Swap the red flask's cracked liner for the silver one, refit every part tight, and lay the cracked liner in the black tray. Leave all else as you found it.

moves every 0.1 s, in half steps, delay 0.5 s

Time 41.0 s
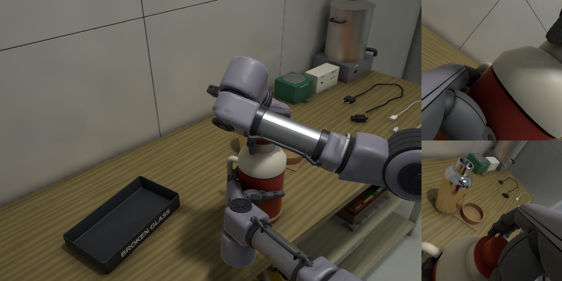C534 R526618428500600500568500574072t515503624i524590626m505590626r489540566l473537560e576585367 L525650428570518569570501429096t515517621i526392621m505393624r484392621l461399603e553616314

Rt500506500i500495500m500495500 Li507513503m501515501r498509502l491503501
R500502500500498500500t500509500i499492500m500492500 Li507513503m501515501r498509502l491503501
Rt500511500i499490500m500490500 Li507513503m501515501r498509502l491504501
Rt500511500i499490500m500489500 Li507513503m501515501r498509502l491504501
Rt500499500i500500499m500499500 Li507513503m501515501r497509502l491503501
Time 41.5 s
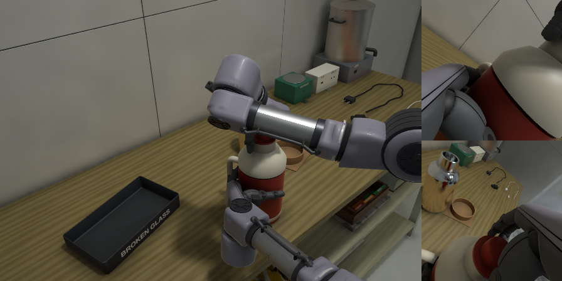C534 R526618428500600500572500570072t515503624i524590626m505590626r489540566l473537560e576581367 L525650428570518569570501429096t515517621i526392621m505393624r484392621l461399603e553616314

R500500500500494500500t501517498i499492499m500493498r500500499l500500499 Li507513503m501515501r497509502l491503501
R498500499500472500500t503535492i499484498m500485495r500500497l500500497 Li507513503m501515501r497509502l491503501
R500500500500448500500t504545486i498478496m500479493 Li507513503m501515501r497509502l491504501
R501500498500420500500i498478496r500500497l500500497 Li507513503m501515501r497509502l491504501
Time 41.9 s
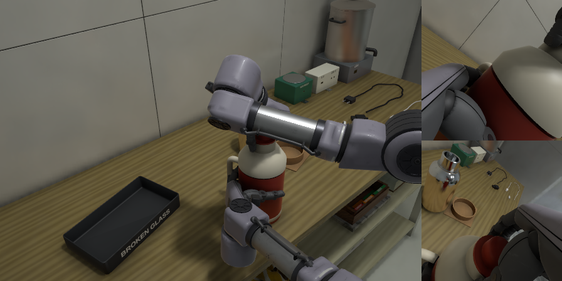C534 R526618428500600500571500570055t515512624i524582626m505581626r489540566l473537560e576582367 L525650428570518569570501429096t515517621i526392621m505393624r484392621l461399603e553616314

R501500498500406500500t504545485i498475495m500476493r500500497l500500498 Li507513503m501515501r497509502l490503500
R502500501500396500500l500500498 Li507513503m501515501r497510502l490503500
R502500501500394500500r500500497l500500498 Li507513503m501515501r497510502l490503501
R502500501500396500500 Li507513503m501515501r497510502l491503501
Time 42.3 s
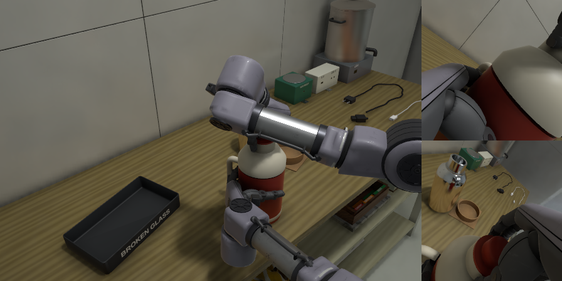C534 R526618428500600500557500582052t515514624i524581625m505580625r489540563l473537557e578591365 L525650428570518569570501429096t515517621i526392621m505393624r484392621l461399603e553616314

R500500500500398500500r500501497l500501498 Li507513503m501515501r497509502l491504501
R500500500500396500500 Li508513503m501515501r497509502l491504501
R500500500500396500500 Li508513503m501515501r497509502l490503501
R500500500500394500500t505546484r500501499l500501499 Li508513503m501515501r497509502l490503501
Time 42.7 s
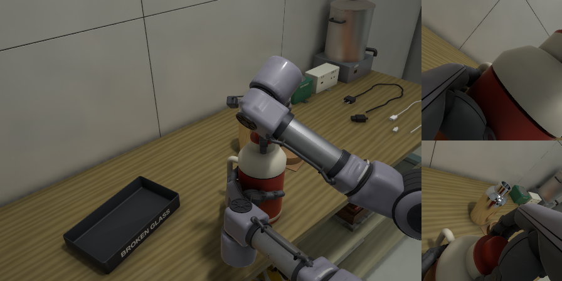C534 R526618428500600500491500600051t515514624i524581625m505580625r489540560l473537555e584608359 L525650428570518569570501429096t515517621i526392621m505393624r484393621l460399602e553616314

R500500500500398500500 Li508513503m501515501r497509502l491503501
R500500500500394500500 Li508513503m501515501r497509502l491504501
R500500500498396499500r500501499l500501499 Li508513503m501515501r497509502l491504500
R500500500498396499500 Li508513503m501515501r497509502l490503500
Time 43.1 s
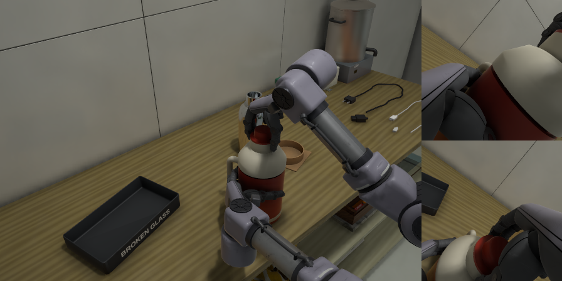C534 R526618428500600500433500574051t514514624i524581625m505580625r488541557l473538553e588613361 L525650428570518569570501429096t515517621i526392621m505393624r484393621l461399603e553616314

R500500500498396499500 Li508513503m501515501r497509502l490503500
R500500500498398501500 Li508513503m501515501r497509502l490503501
R500498500498404501500 Li508513503m501515501r497509502l491503501
R500498500498422499500 Lt500472506i508513503m501515501r497509502l491503501
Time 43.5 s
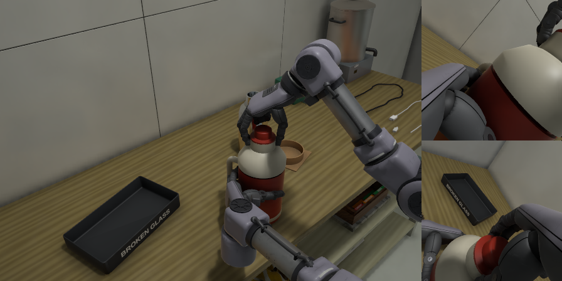C534 R526618428500600501400500510051t514514624i524581625m505580625r488542556l472539552e594613375 L525650428570518569570501429096t515517621i526392621m505393624r484392621l461399603e553616314

R500500500500440500500 Li508513503m501515501r497509502l491503501
R501500498500458500500 Li508513503m501515502r497509502l491503501
R501500498500478500500 Li508513503m501515502r497509502l491503501
R501500498500492500500 Li508513503m501515501r497509502l491504501
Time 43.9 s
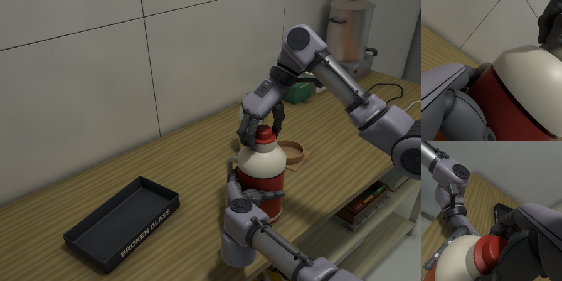C534 R526618428500600500419500442051t515514625i524581625m505580625r488543555l472540551e595599388 L525650428570517569570501429096t515517621i526392621m505393624r484392621l460399602e553616314

Li508513503m501515501r497509502l491504501
Li508513503m501515501r497509502l490503501
Rt503532493i499484498m500484496 Li509513503m501515501r497509502l490503500
R500500500500502500500t501508500i500496500m500496500 Li509513503m501515501r497509502l490503501
